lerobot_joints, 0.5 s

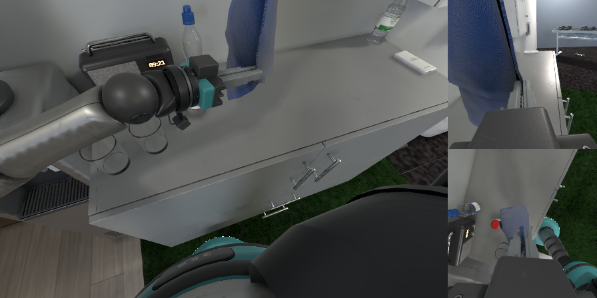R joints 147 28 -126 58 129 -114 94, 410 -231 1320, 2 -6 -100, -95 -30 0, 5. L joints 60 29 -75 121 43 -26 23, 355 -181 1082, 24 -95 -20, -97 -25 -1, 2. Torso joints 264. Camera 76 -22 1299, 50 -18 -84, -33 -94 0
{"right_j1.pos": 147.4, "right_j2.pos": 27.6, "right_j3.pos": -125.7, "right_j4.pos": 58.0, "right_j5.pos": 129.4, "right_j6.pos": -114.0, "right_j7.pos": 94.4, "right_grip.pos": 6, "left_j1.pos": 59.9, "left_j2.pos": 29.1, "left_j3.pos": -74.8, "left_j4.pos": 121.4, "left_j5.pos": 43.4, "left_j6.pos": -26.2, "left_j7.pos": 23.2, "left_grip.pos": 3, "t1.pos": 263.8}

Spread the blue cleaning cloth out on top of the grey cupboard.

{"right_j1.pos": 152.6, "right_j2.pos": 39.4, "right_j3.pos": -129.7, "right_j4.pos": 63.2, "right_j5.pos": 123.1, "right_j6.pos": -110.6, "right_j7.pos": 92.0, "right_grip.pos": 0, "left_j1.pos": 66.6, "left_j2.pos": 21.2, "left_j3.pos": -71.8, "left_j4.pos": 127.2, "left_j5.pos": 43.8, "left_j6.pos": -49.0, "left_j7.pos": 33.6, "left_grip.pos": 0, "t1.pos": 263.3}
